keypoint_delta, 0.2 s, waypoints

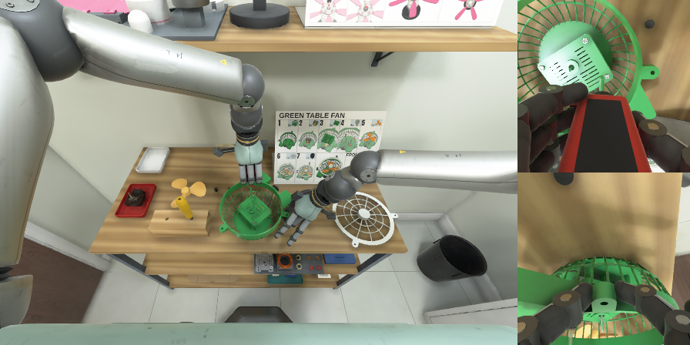R 95 610 317, -47 88 10, -22 0 -98, 13, tips 0 -16 144, 23 86 142, 0 14 146, -23 78 145. L -29 493 406, 0 100 2, -14 -2 99, 35, tips 0 26 144, 23 -22 146, 0 -27 146, -23 -26 146. Base. Head 0 50. Camera 699, 0 77 64, 100 0 0

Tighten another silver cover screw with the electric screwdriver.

R499499499498501488504501513t500526487i500499500m500456468r500500500 L475498470506500486494499515t500458476i500522492m500525491r500526491 B500500500
